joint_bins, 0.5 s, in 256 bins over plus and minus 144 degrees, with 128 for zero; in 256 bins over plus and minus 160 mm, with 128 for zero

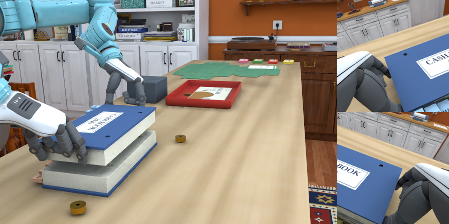R joints 100 58 -103 128 47 -51 98, 490 -137 72, 0 45 -89, 100 -5 -3, 40, tips 8 10 124, 12 88 124, 6 44 73. L joints 109 54 -112 126 47 -47 102, 495 126 76, -1 -45 -89, -100 -3 2, 41, tips 7 -10 124, 12 -88 125, 6 -44 72. Torso joints 252. Base. Camera 835 -640 309, -27 92 -27, 96 28 -2

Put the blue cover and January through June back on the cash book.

127 128 128 128 126 128 129 107 128 128 128 128 128 128 128 128 128 127 128 128 128 126 128 129 106 128 128 128 128 128 128 128 128 128 128 128 128 128
